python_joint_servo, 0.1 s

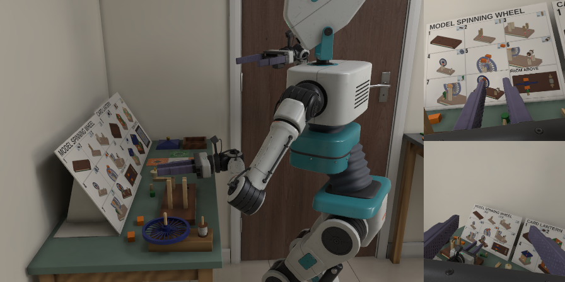R joints 48 36 -10 144 -101 65 19, 361 -23 1191, 41 91 -7, 91 -41 -2, 128. L joints 10 46 -49 122 -50 -97 -90, 478 383 864, 75 66 -6, 66 -75 0, 32. Torso joints 288. Base. Camera -361 1276 1354, 54 -78 -31, -82 -57 -2
right.servo_j([0.837, 0.627, -0.180, 2.510, -1.758, 1.128, 0.331])
right.gripper.move(0.128)
left.servo_j([0.181, 0.803, -0.852, 2.127, -0.869, -1.687, -1.578])
left.gripper.move(0.032)
torso.move(0.288)
base.move(0.000, 0.000, 0.000)

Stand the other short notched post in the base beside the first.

left.servo_j([0.195, 0.794, -0.839, 2.134, -0.823, -1.687, -1.606])
